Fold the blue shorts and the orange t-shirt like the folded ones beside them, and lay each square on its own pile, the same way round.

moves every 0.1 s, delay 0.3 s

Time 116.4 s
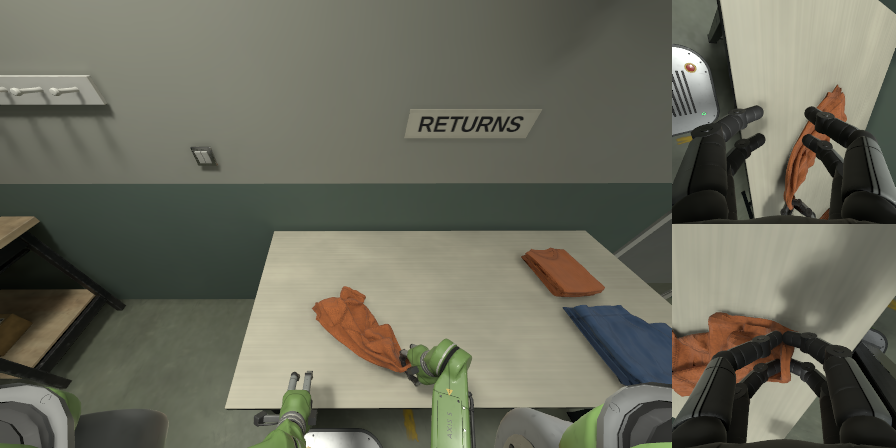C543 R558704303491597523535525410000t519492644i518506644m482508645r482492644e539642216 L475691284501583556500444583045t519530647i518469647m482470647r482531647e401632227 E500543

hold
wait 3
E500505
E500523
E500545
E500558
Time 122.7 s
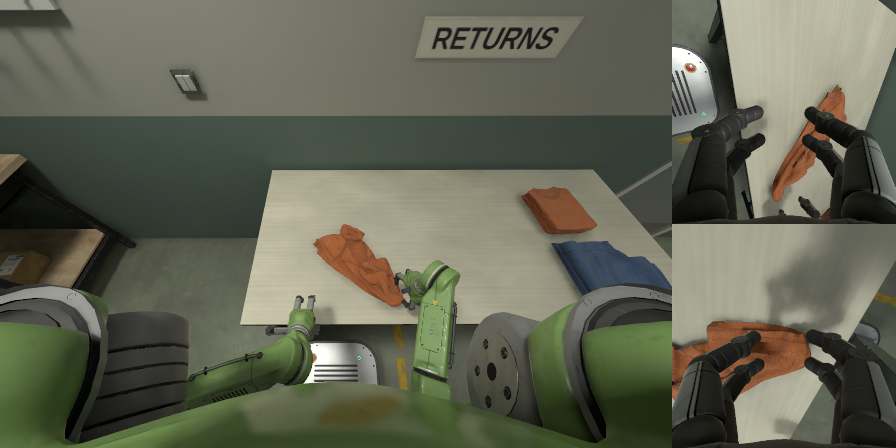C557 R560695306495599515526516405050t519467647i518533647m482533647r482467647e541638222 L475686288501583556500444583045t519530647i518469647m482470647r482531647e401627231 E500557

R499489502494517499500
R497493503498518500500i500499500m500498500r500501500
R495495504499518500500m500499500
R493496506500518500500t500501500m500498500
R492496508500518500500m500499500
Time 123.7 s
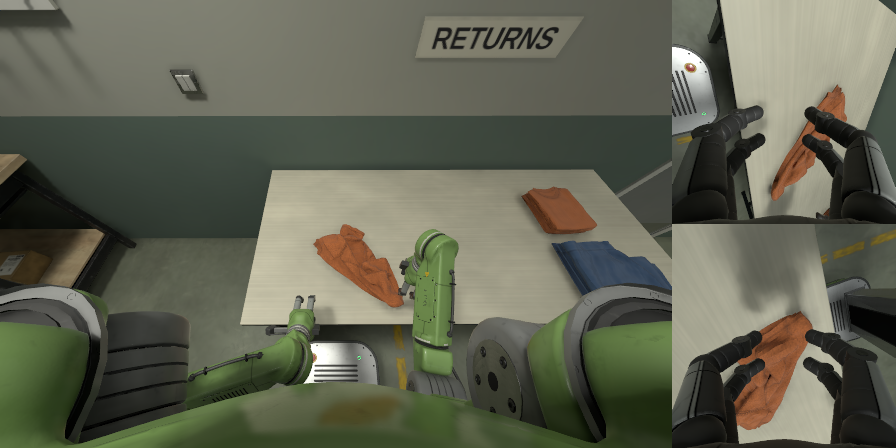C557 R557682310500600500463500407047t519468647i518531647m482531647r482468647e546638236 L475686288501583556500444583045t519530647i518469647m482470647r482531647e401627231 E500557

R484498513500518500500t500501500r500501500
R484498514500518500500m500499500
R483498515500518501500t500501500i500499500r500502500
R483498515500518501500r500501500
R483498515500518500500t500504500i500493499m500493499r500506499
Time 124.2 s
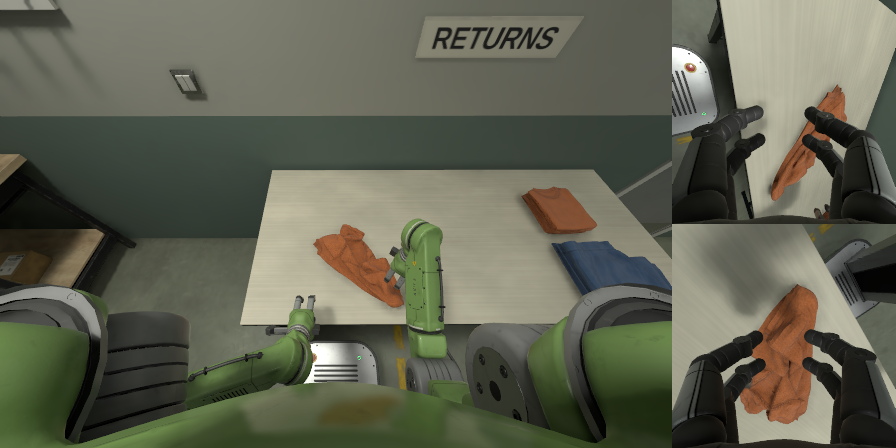C557 R548681317500600500434500425045t519470647i518531647m482530647r482469647e547639244 L475686288501583556500444583045t519530647i518469647m482470647r482531647e401627231 E500557

R483498515501518500500t500501500i500499500m500499500r500501500
R483499514501518500500i500499500
R483499513500518501500t500499500m500502500r500499500
R484499513500518501500
R485499513500518500500t500501500
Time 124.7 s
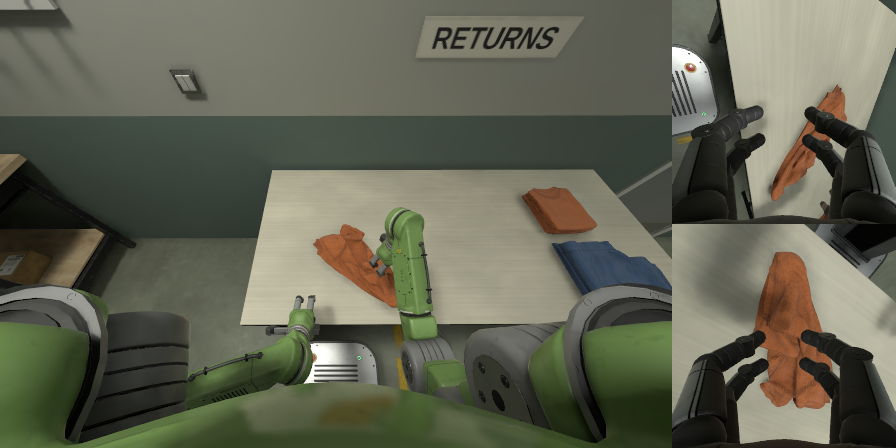C557 R539680325500600500413500451040t519472647i518528647m482527647r482472646e547640252 L475686288501583556500444583045t519530647i518469647m482470647r482531647e401627231 E500557

R485499512500518500500
R485499511501518500500i500499500m500499500r500501500
R486500511501518500500i500499500
R486500511500518501500i500499500
R486500511500518501500i500501500
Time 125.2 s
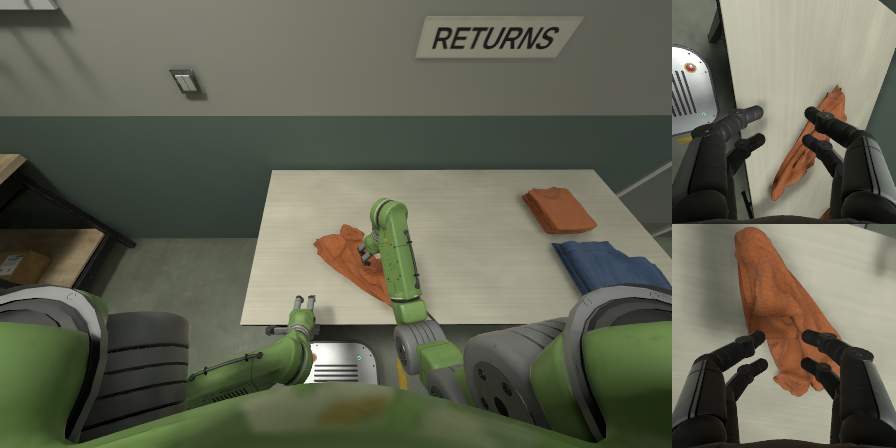C557 R531680332500600500402500482040t519472647i518528647m482528647r482472646e544640260 L475686288501583556500444583045t519530647i518469647m482470647r482531647e401627231 E500557

R485500511500518500500i500501500
R485501511500518500500i500501500
R485501511501518501500i500499500
R485501511501518501500i500499500
R484501511500518500500t500501500m500499500
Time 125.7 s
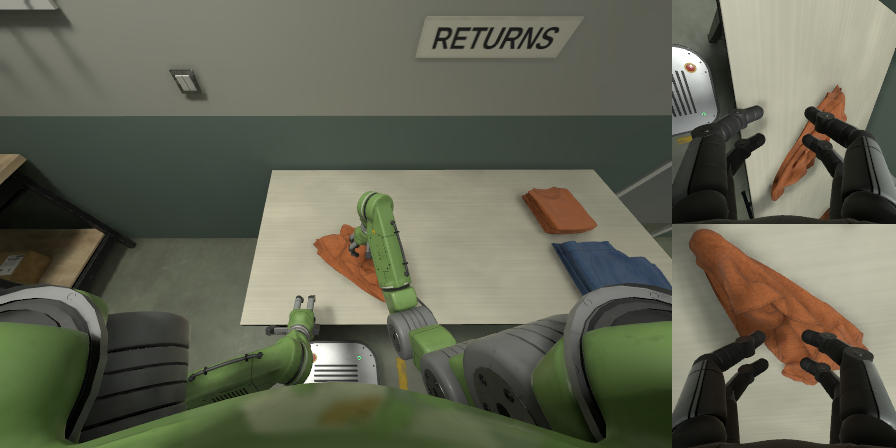C557 R523681339500600499401500516039t519472647i518528647m482527647r482473646e541640268 L475686288501583556500444583045t519530647i518469647m482470647r482531647e401627231 E500557

R484501511500518500500
R485502511501518500500
R485502511501518500500
R484502511500518501500
R484502511500518501500i500499500r500501500
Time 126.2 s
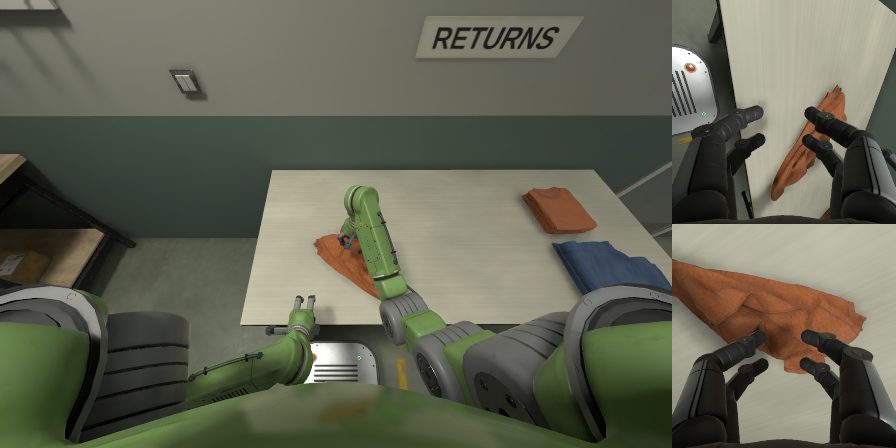C557 R514682345500600500412501547038t519473647i518527647m482526647r482473646e538638275 L475686288501583556500444583045t519530647i518469647m482470647r482531647e401627231 E500557

R484503511501518500500
R484503511501518500500
R483503511501518501500
R483503511500518501500t500501500
R484503512500518500500
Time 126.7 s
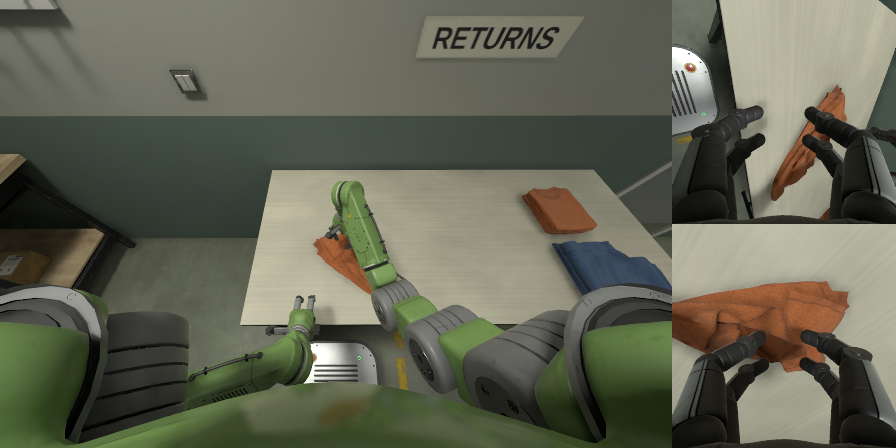C557 R505684352500600500432501574037t519473647i518526647m482526647r482473646e533635282 L475686288501583556500444583045t519530647i518469647m482470647r482531647e401627231 E500557

R484503512501518500500
R484503510501517500500
R490502506501511501500
hold
hold
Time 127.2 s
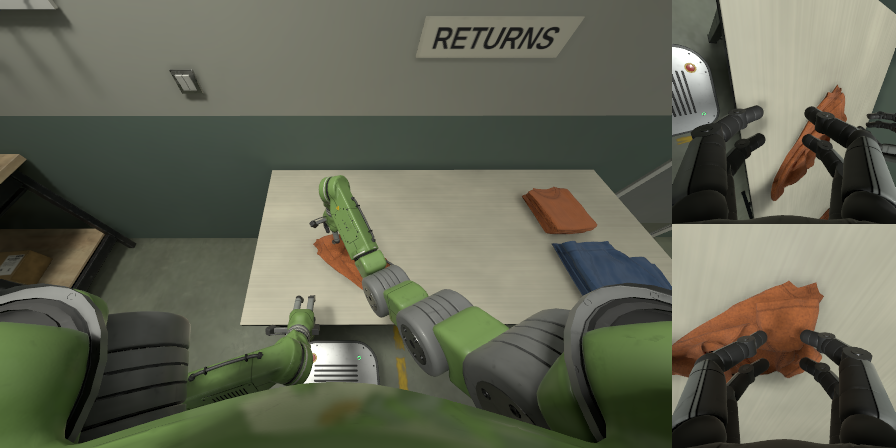C557 R496686358501600499460501592036t519474647i518526647m482526647r482474646e528630289 L475686288501583556500444583045t519530647i518469647m482470647r482531647e401627231 E500557

R502499499500500500500
hold
hold
hold
hold
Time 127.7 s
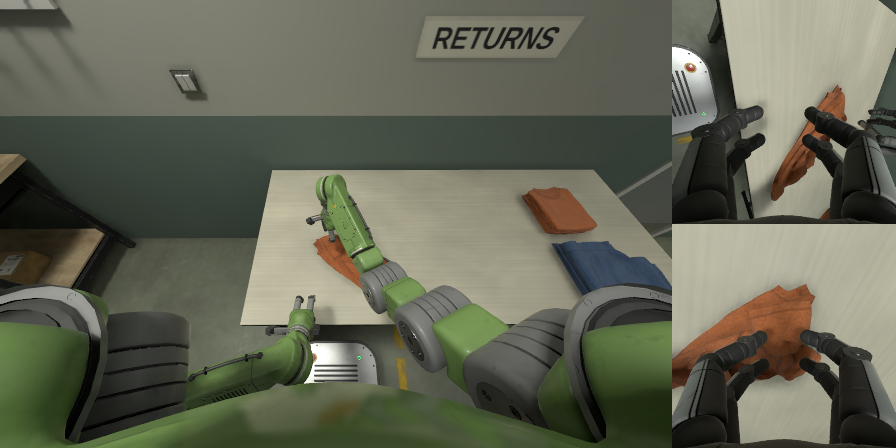C557 R495686359500600500463500593036t519474647i518526647m482526647r482474646e527630289 L475686288502583556500444583045t519530647i518469647m482470647r482531647e401627231 E500557

R501499498
hold
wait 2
R493501504500508500500i500499500m500499500r500501500
R487503508500514500500
R490502507500510500500
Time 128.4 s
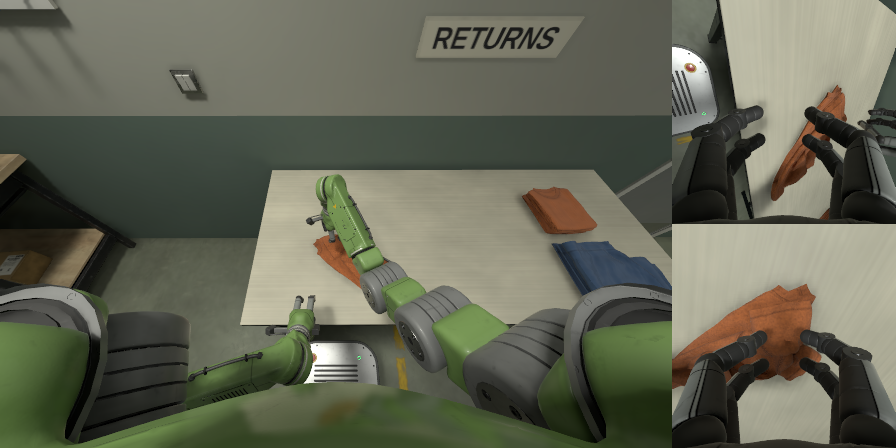C557 R495686359500600500463500593036t519474647i518526647m482526647r482474646e527630289 L475686288502583556500444583045t519530647i518469647m482470647r482531647e401627231 E500557

hold
hold
hold
hold
hold
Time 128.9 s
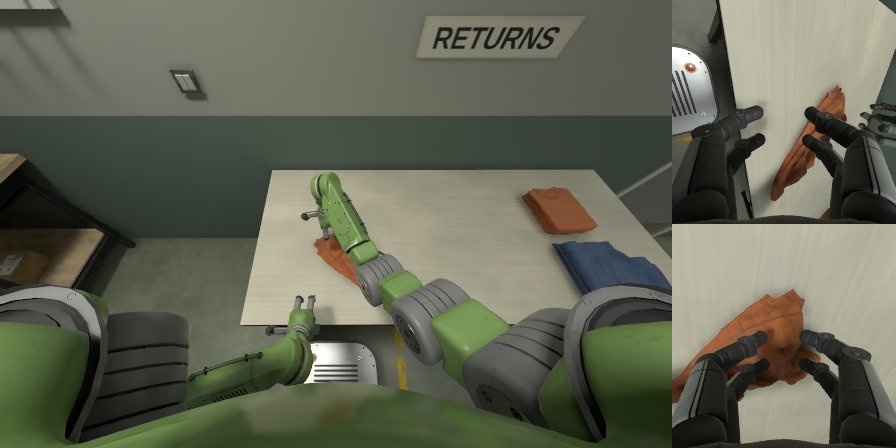C558 R491687361500600499476501597035t519474647i518525647m482525647r482474646e525627292 L476686288502583556500444583045t519530647i518469647m482470647r482531647e401627231 E500557

R500507500
R499514502
R498517502501499500500
R498517502
R499517501500499501500
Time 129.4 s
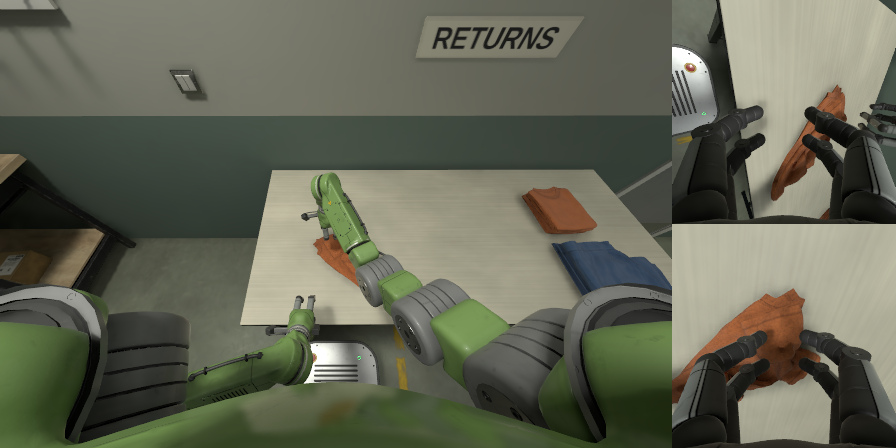C557 R491690362500600499476501597035t519474647i518525647m482525647r482474646e524627293 L475686288502583556500444583045t519530647i518469647m482470647r482531647e401627231 E500557

R499516502500498501500
R499516502
R499517501501499500500
R499517502501499500500
R499516502
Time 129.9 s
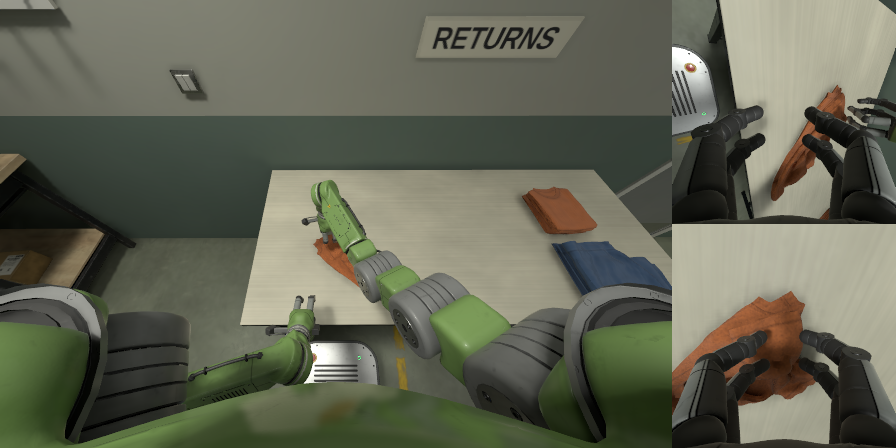C557 R490699363500600500473500596035t519474647i518525647m482525647r482474646e523625295 L475686288502583556500444583045t519530647i518469647m482470647r482531647e401627231 E500557

R499516502501499500500
R499515501
R500509500500499501500
hold
hold
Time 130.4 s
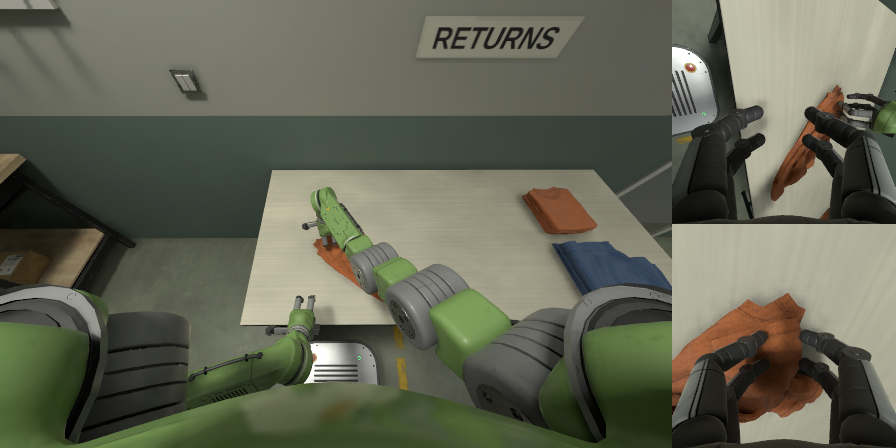C557 R489708365500600500472500596035t519474647i518525647m482525647r482474646e521620299 L475686288502583556500444583045t519530647i518469647m482470647r482531647e401627231 E500557

R501499499
hold
hold
Rr500499501
hold
hold
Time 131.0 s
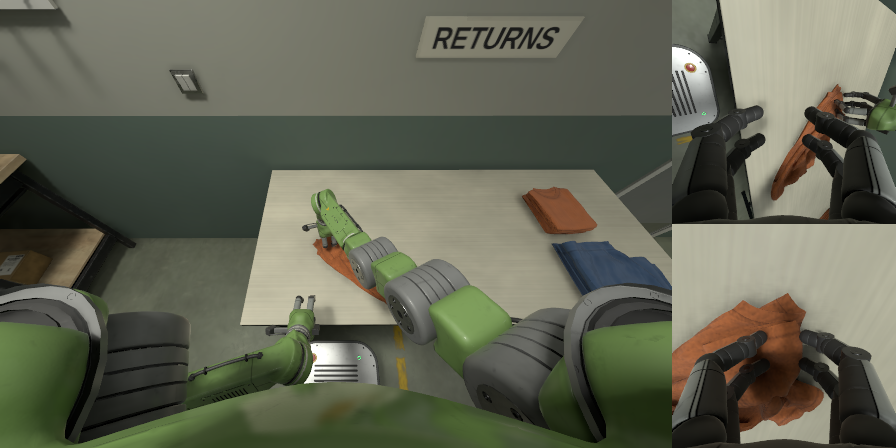C557 R489710365500600500471500596035t519474647i518525647m482525647r482474647e521619300 L475686288502583556500444583045t519530647i518469647m482470647r482531647e401627231 E500557

hold
Rr500501500
Rt500503499i500495499m500495499r500506498
R501500499t500511497i500485496m500485496r500516495
Rt500517494i500476491m500476491r500525491
Rt500515495i500479492m500479492r500522492
Rt500507498i500491497m500491497r500510497
Rt500500501i500500501m500497500r500503500
Rt500495503i500508504m500503502r500496502
Rt500490504i500515506m500511504r500489504
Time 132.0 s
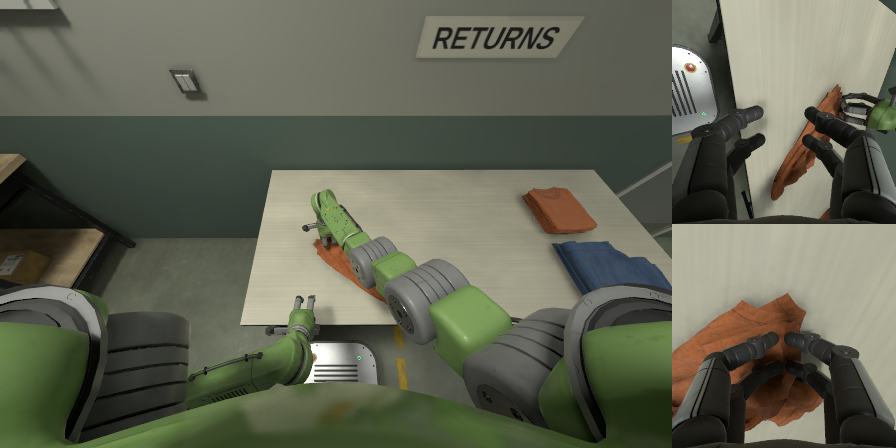C557 R489710365500600500471500596000t519491641i518503639m482508641r482493641e521619300 L475686288502583556500444583045t519530647i518469647m482470647r482531647e401627231 E500557

Rt500490504i500516506m500513505r500486505
hold
hold
Rt500501500i500500501m500500501r500500501
Ri500498499m500498499r500502499
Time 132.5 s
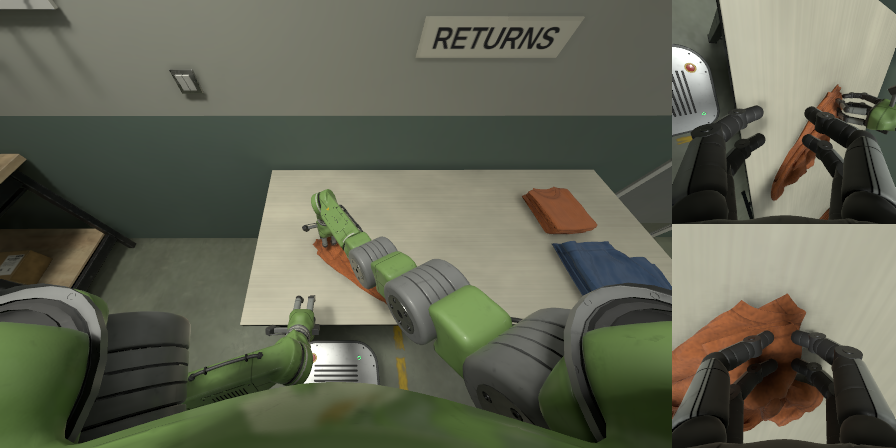C557 R489710365500600500471500596024t519480646i518519646m482519646r482481646e521619300 L475686288502583556500444583045t519530647i518469647m482470647r482531647e401627231 E500557

Rt500505498i500492497m500492497r500508497
Rt500509497i500487495m500487495r500513495
Rt500514495i500480492m500480492r500520492
Rt500519492i500474487m500473487r500526487
Rt500522489i500471483m500471483r500529483
R501500499t500517491i500476487m500477487r500523487
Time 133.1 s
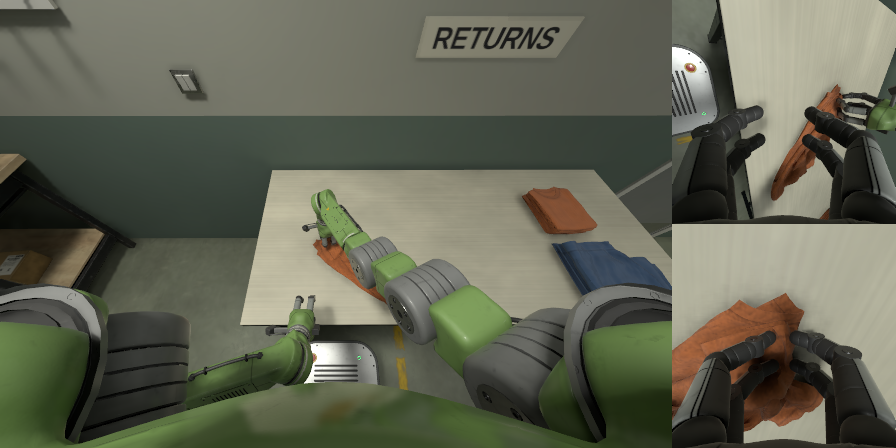C557 R489710365500600500471500596004t519489644i518508642m482508642r482492642e521619300 L475686288502583556500444583045t519530647i518469647m482470647r482531647e401627231 E500557

Rt500522488i500470481m500471481r500529482
Rm500471482
Rt500521489i500472483m500473483r500527483
Rt500524485i500468478m500469478r500531478
Rt500525485i500466477m500467477r500533477
Ri500466476m500467476
R501499499500500499500t500526484
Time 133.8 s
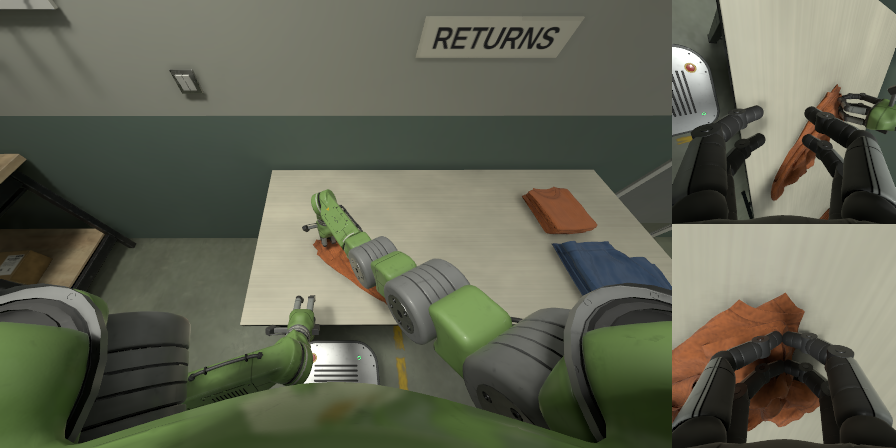C557 R489710365500600500471500596000t519492644i518506643m482504642r482495642e521619300 L475686288502583556500444583045t519530647i518469647m482470647r482531647e401627231 E500557

Rr500533476
hold
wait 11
R502495499501498500500
R503490498501497501500
R504487498500497501500
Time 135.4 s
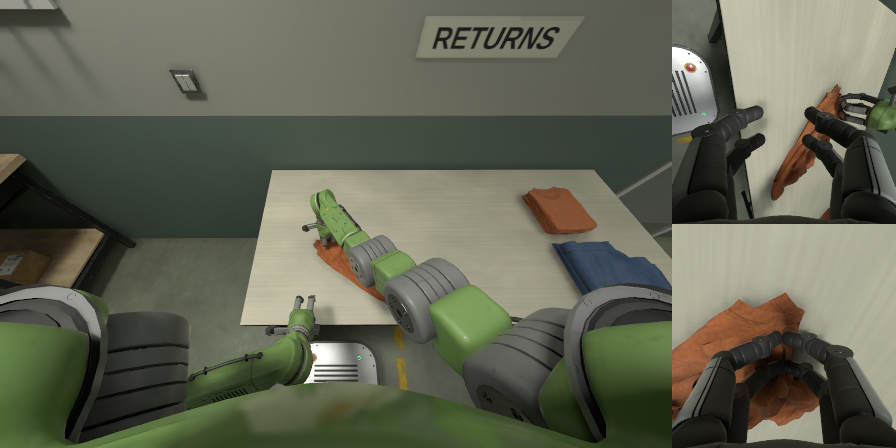C557 R489710365501600500471500596000t519492644i518506643m482504642r482495642e520619301 L475686288502583556500444583045t519530647i518469647m482470647r482531647e401627231 E500557

R505487498500496500500
R504487498500496500500
R504488498500497500500
R503488498500497500500
R504487498500496500500
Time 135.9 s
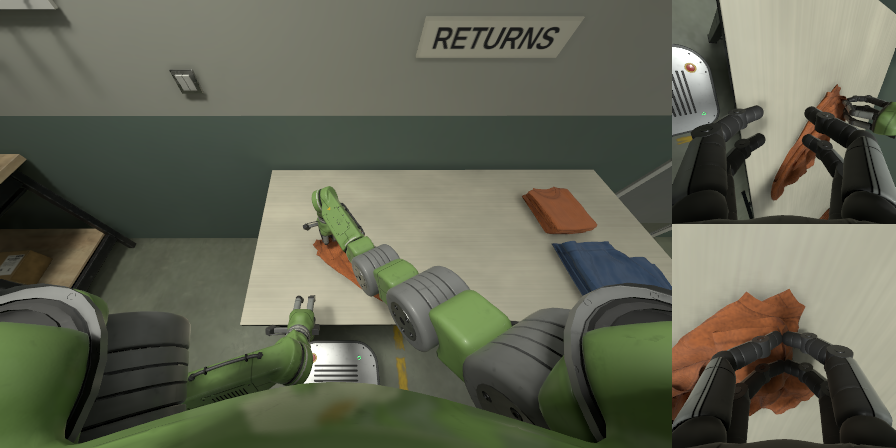C557 R490705365500600501466499594000t519492644i518506643m482504642r482495642e522623297 L475686288502583556500444583045t519530647i518469647m482470647r482531647e401627231 E500557

R504487498499496500500
R504488498499497500500
R504488498500497500500
R504488498500497500500
R502492498500498500500
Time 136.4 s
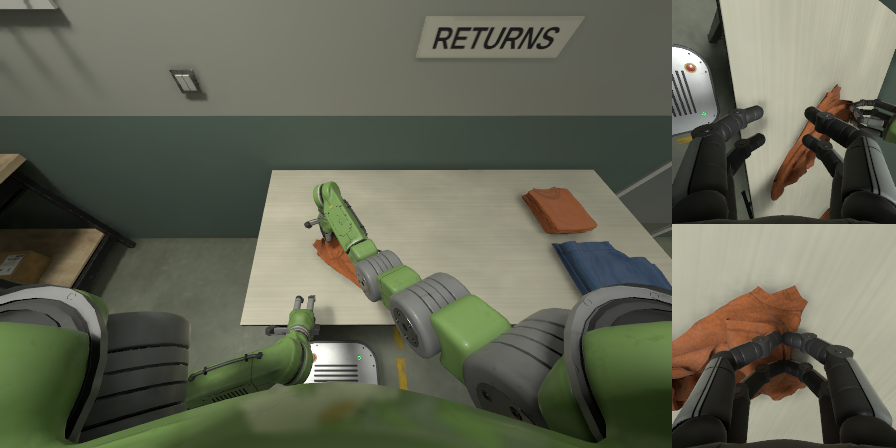C557 R492698364500600500460500591000t519492644i518506643m482504642r482495642e524626294 L475686288502583556500444583045t519530647i518469647m482470647r482531647e401627231 E500557

hold
hold
hold
hold
hold
hold
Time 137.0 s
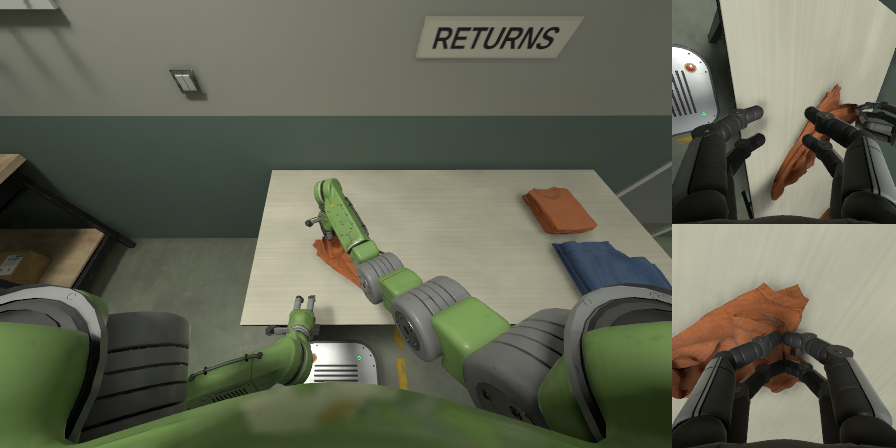C557 R492695364500600500457500590000t519492644i518506643m482504642r482495642e525626293 L475686288502583556500444583045t519530647i518469647m482470647r482531647e401627231 E500557

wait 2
R504493495500493500500
R506487491500487500500
R507485489500484500500
R507485488500484500500
R508485488500484500500
R509486489500484500500
R509487489499484499500
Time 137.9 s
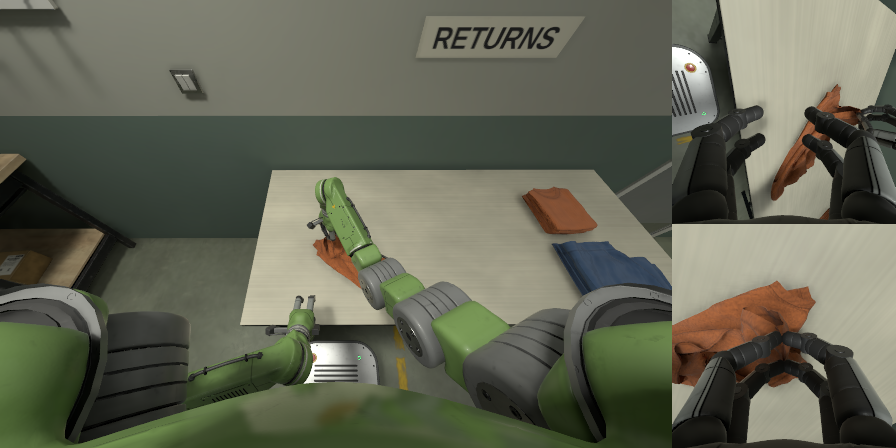C557 R494690360500600501441499581000t519492644i518506643m482504642r482495642e527630289 L475686288502583556500444583045t519530647i518469647m482470647r482531647e401627231 E500557

R509487488499484499500
R509488488500484500500
R510489488500484500500
R510490488499484500500
R510491488499484500500
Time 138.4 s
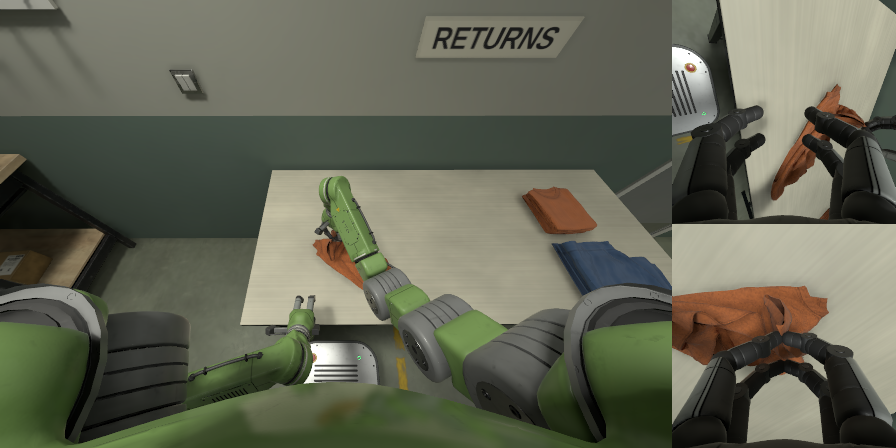C557 R499683355500600501420499560000t519492644i518506643m482504642r482495642e530633284 L475686288502583556500444583045t519530647i518469647m482470647r482531647e401627231 E500557

R511493488500484499500
R511494488500484499500
R511495488500484500500e505506491
R511496487499484500500e505506490
R512497487499484500500e506505490
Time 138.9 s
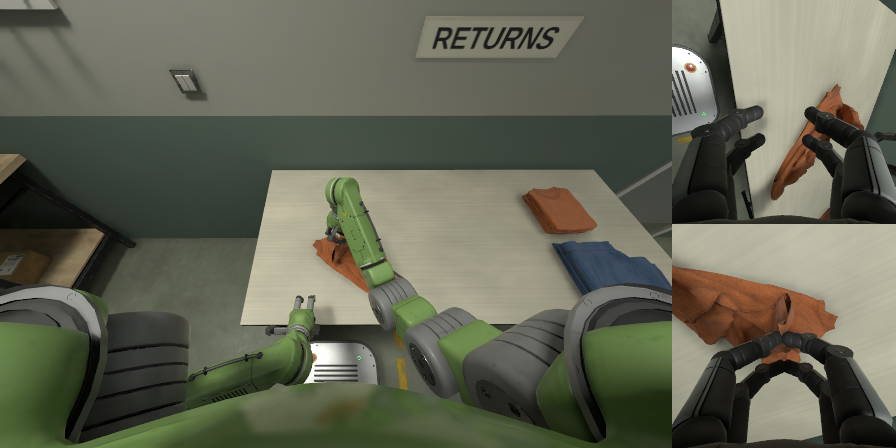C557 R504678349500600501406500534000t519492644i518506643m482504642r482495642e533635279 L475686288502583556500444583045t519530647i518469647m482470647r482531647e401627231 E500557

R512497488500484500500e506503489
R513498487500484499500e506504489
R513497487500484499500
R514498487500484500500
R514498487500484500500
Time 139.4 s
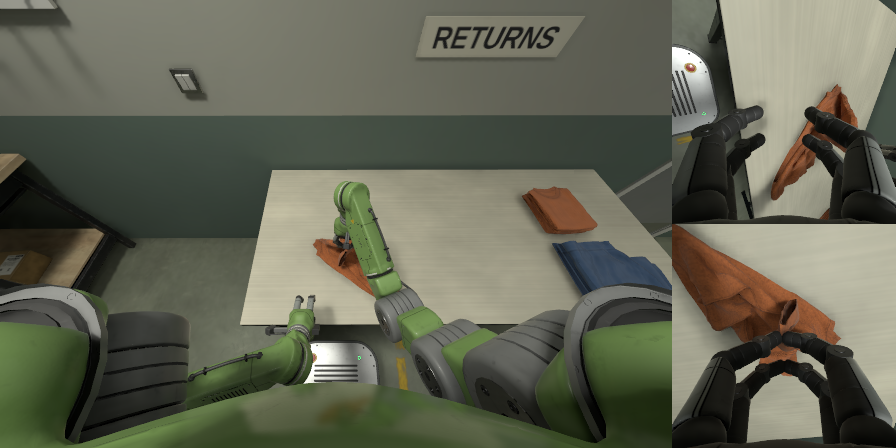C557 R510676342500600500400499505000t519492644i518506643m482504642r482495642e537638273 L475686288502583556500444583045t519530647i518469647m482470647r482531647e401627231 E500557

R515498486499484500500
R516498486499484500500
R516499486500484500500e508496484 Le500501500
R516499486500484499500e508494483 Le500502500
R516499486500484500500e507493483 Le500502500
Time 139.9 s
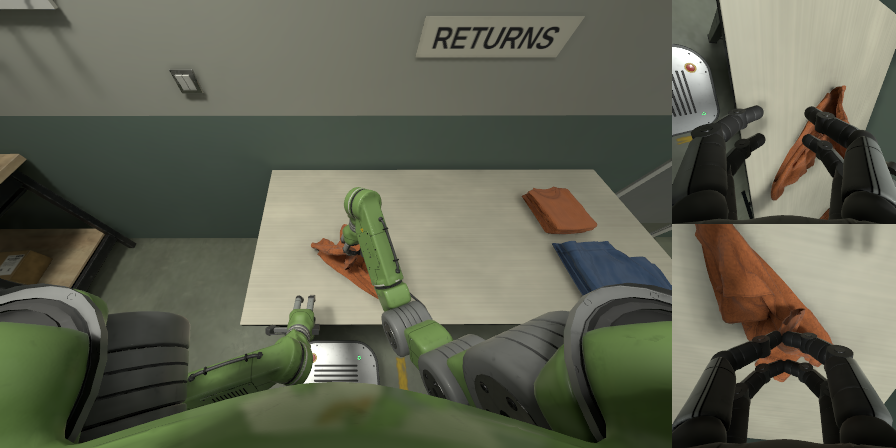C557 R517675336500600500403500475000t519492644i518506643m482504642r482495642e540639266 L475686288502583556500444583045t519530647i518469647m482470647r482531647e401627231 E500557

R517499486500484500500e507494483 Le500502500
R518499486500484500500
R518499486500484499500
R518499486500485499500
R517499486500486500500
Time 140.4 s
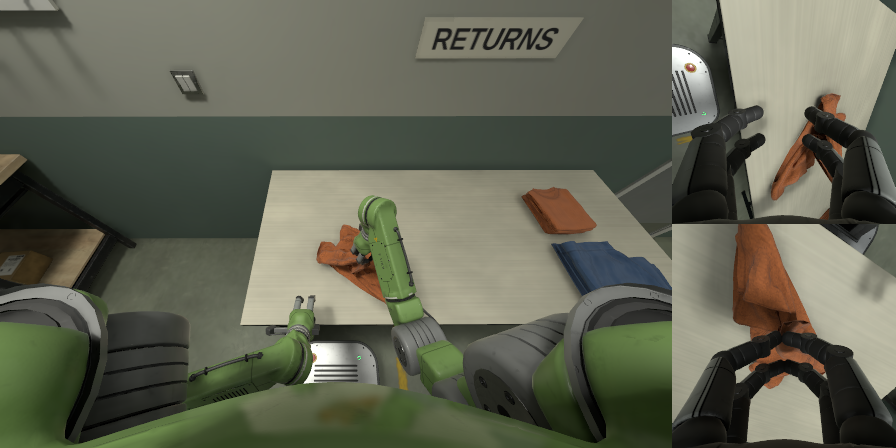C557 R524676330500600500413500451000t519492644i518506643m482504642r482495642e544637259 L475686288502583556501444583045t519530647i518469647m482470647r482531647e401629231 E500557

R511500491500491500500
hold
hold
hold
hold
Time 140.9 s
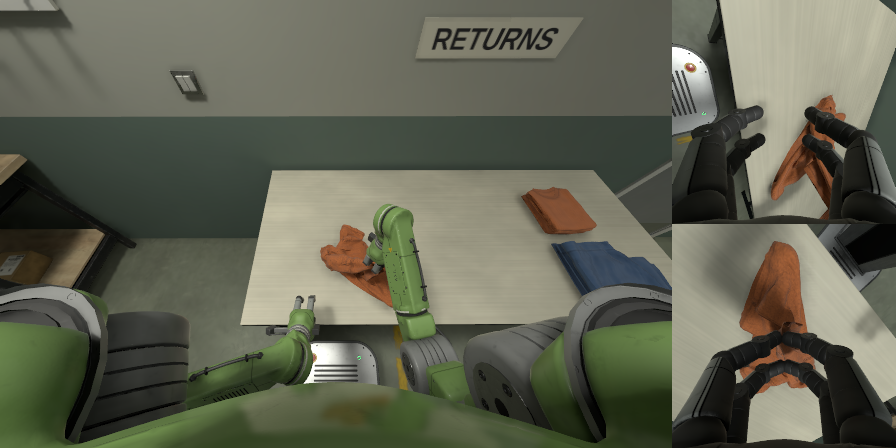C557 R533675323500600500428500430000t519492644i518506643m482504642r482495642e546636251 L475686288502583556500444583045t519530647i518469647m482470647r482531647e401629231 E500557

hold
hold
hold
hold
hold
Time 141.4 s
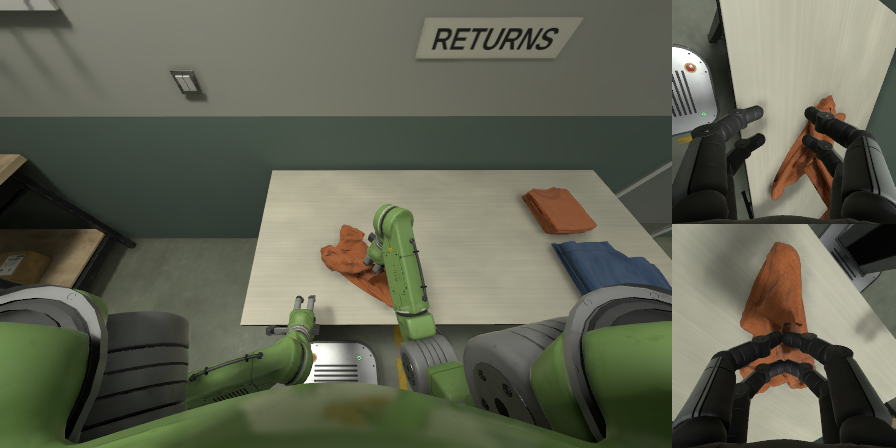C557 R533675323500600500428500430000t519492644i518506643m482504642r482495642e546636251 L475686288501583556500444583045t519530647i518469647m482470647r482531647e401629231 E500557

R501500499500499500500
hold
L500499501
L498496510498505503500
L497492522496510505500i500501500r500499500
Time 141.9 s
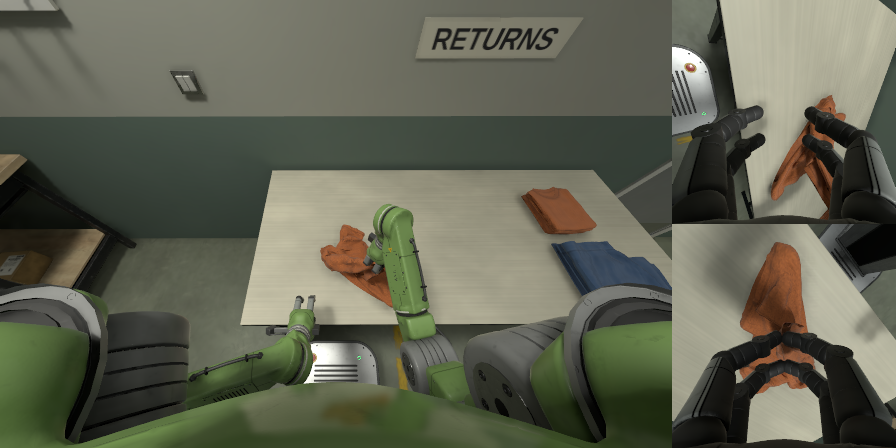C557 R533675323500600500429500430000t519492644i518506643m482504642r482495642e546636251 L475686288501583556500444583045t519530647i518469647m482470647r482531647e401629231 E500557

R500499499 L496490528495512506500
L497489530496513506500
L497490530496514506500
L497491530496513507500m500501500
L497493530495513507500
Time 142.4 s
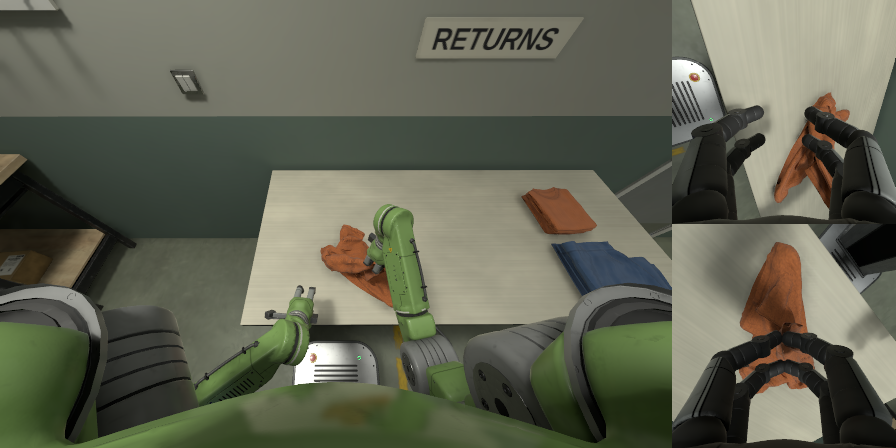C557 R533675323500600500429500430000t519492644i518506643m482504642r482495642e546636251 L474684297503586551516449585045t519530647i518470647m482470647r482530647e417632214 E500557

L498494529495513507500
L499494528495513507500
L500494527495513507500t500499500i500501500r500499500
L500495527495513506500
L500497527496513506500
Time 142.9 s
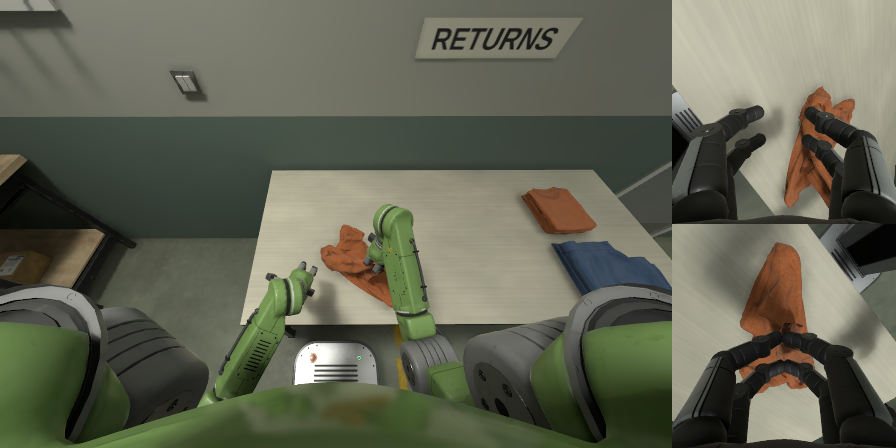C557 R533675323500600500429500430000t519492644i518506643m482504642r482495642e546636251 L472680313504591542541460582045t519530647i518470647m482470647r482530647e437639221 E500557

L500497526496513507500
L500498526495514507500
L501498526495514506500
L501498525496514504500
L503499524497514503500
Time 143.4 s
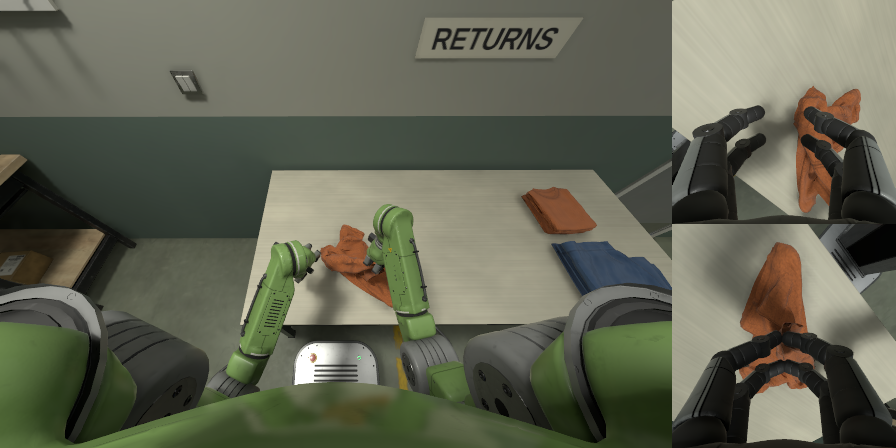C557 R533675323500600500429500430000t519492644i518506643m482504642r482495642e546636251 L472678327502594533564473572043t519529647i518470647m482470647r482529647e447642239 E500557

L504501524497514503500
L506502523497514503500
L508502523497514502500t500499500i500501500m500501500
L510503524496515502500
L512504524496515502500
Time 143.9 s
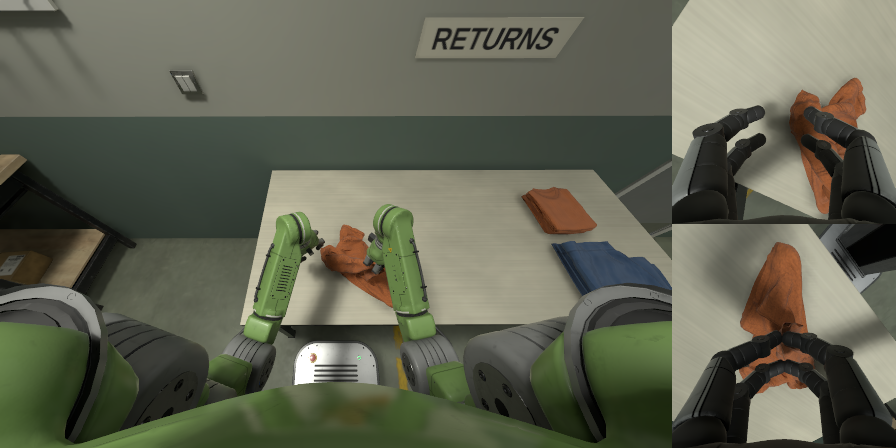C557 R533675323500600500429500430000t519492644i518506643m482504642r482495642e546636251 L474679341503597525582484554043t519529647i518471647m482470647r482529647e452640256 E500557

L514505523497515502500
L515506522497514502500
L516507522497514502500
L517508522497514502500
L519509521497515502500
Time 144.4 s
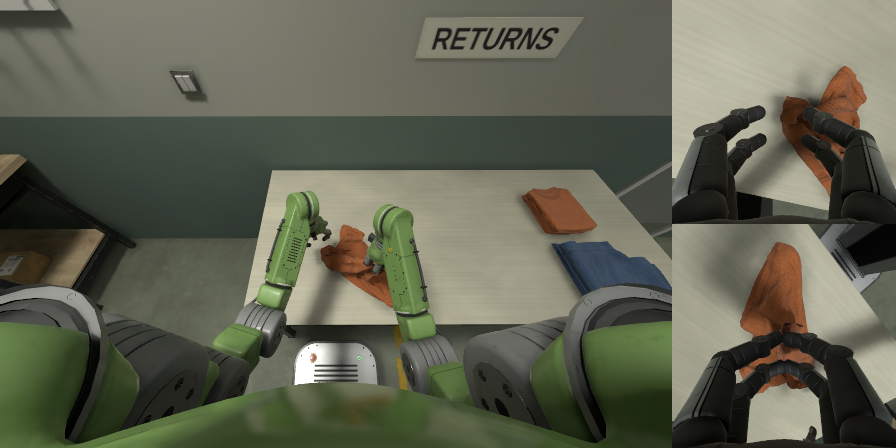C557 R533675323500600500429500430000t519492644i518506643m482504642r482495642e546636250 L479681352504598517594490533041t519528647i518471647m482471647r482529647e456637269 E500557

L520509521497515502500r500499500
L521510521497514502500
L522511521497514502500
L524512521497515502500
L524512520498514501500
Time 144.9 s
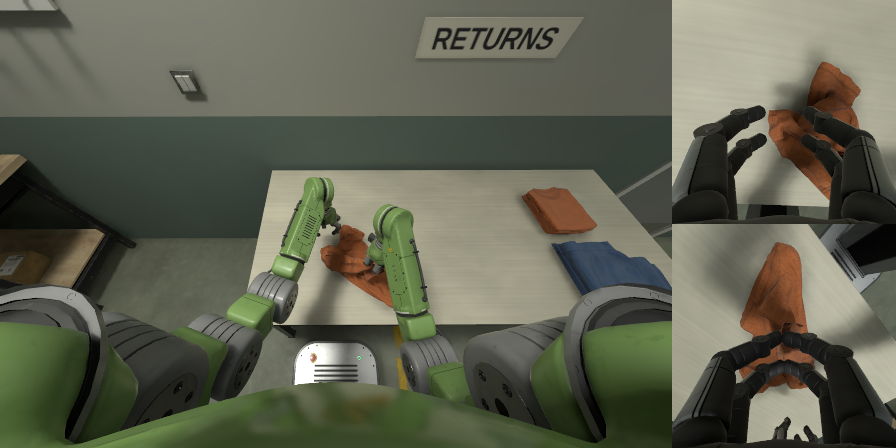C557 R533675323500600500429500430000t519492644i518506643m482504642r482495642e546636250 L490687365503600508600496505041t519528647i518471647m482471647r482529647e464628289 E500557

L519510516498511501500
L514507511499509501500
L512506509499507500500
L511506509499506500500
L508503505500505500500
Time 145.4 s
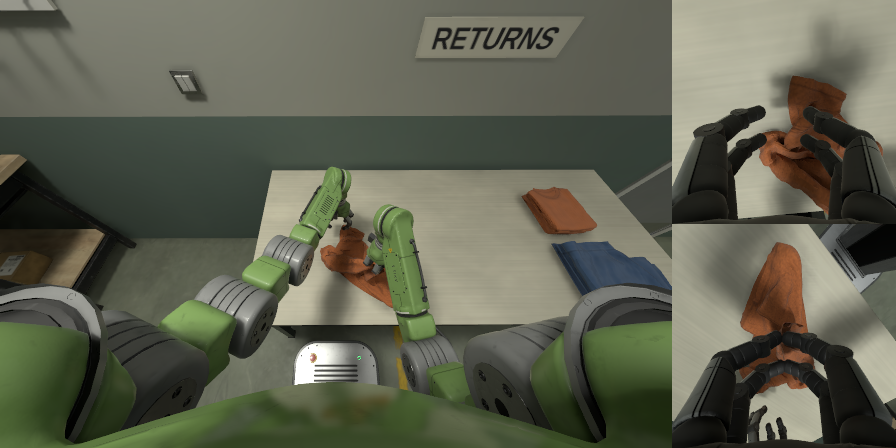C558 R532675322500600500429500430000t519492644i518506643m482504642r482495642e546636250 L501693375501600502598500481041t519528647i518471647m482471647r482528647e473614304 E500557

Le507476513
hold
hold
L498499497500500500500
hold
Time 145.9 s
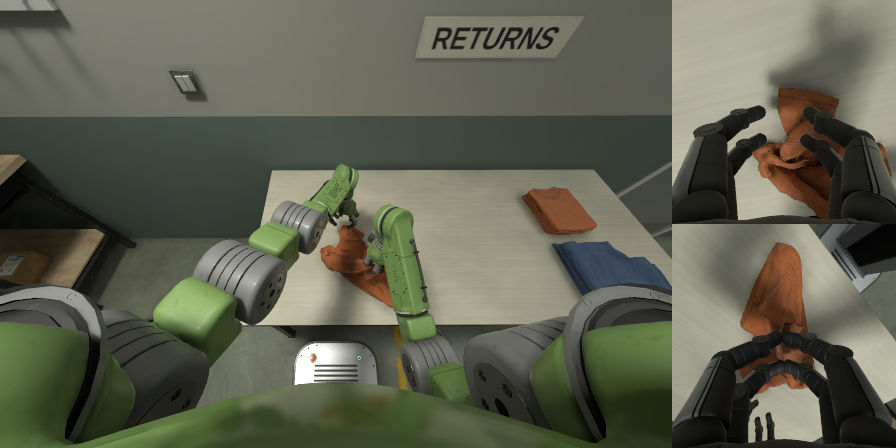C558 R532676322500600500429500430000t519492644i518506643m482504642r482495642e546636250 L506696378500600500596500473041t519528647i518471647m482471647r482528647e478600313 E500557

hold
hold
R500501499 L499500498
R500507499e500508502 L499506498e500508501
R499515499e500517502 L499514498e500517500
R499521499e500522502 L499521498e500521500
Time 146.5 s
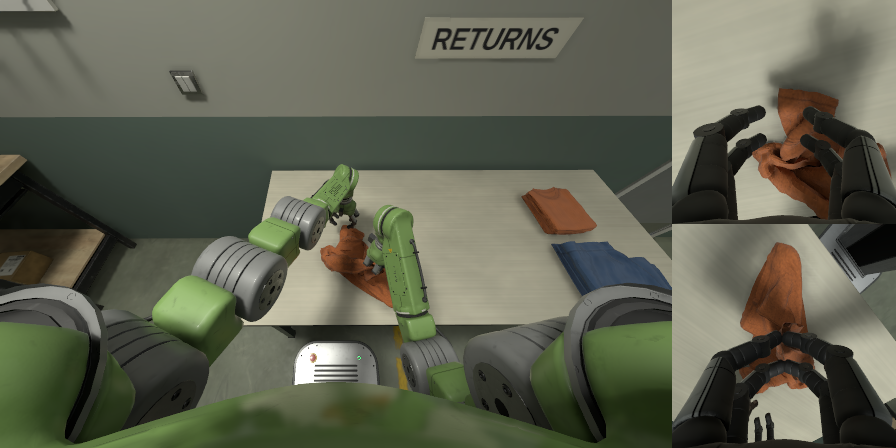C558 R533676323500600500429500430000t519492644i518506643m482504642r482495642e546636250 L506696378500600500596500473041t519528647i518471647m482471647r482528647e478600314 E500557

R499522499e500522501 L500522499e500521501
R499521499e500522501 L499520498e500522500
R499515499e500517502 L499513499e500518500
Le500509500
hold
